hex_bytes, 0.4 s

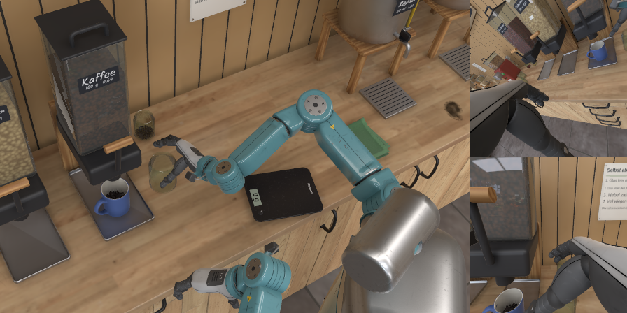R -81 1308 968, -74 68 2, -18 -23 95, 96, tips 15 -12 123, 21 105 124, 4 106 125. L 50 1203 545, 0 100 0, 98 0 -22, 96, tips 15 12 123, 21 -106 124, 4 -106 125. Camera 1541, 7 79 61, 100 -9 0

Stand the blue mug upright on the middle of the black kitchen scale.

7357C1BE574F935B0F0008008008008008008008008008007FF800800800800800000800800800800800800800800800
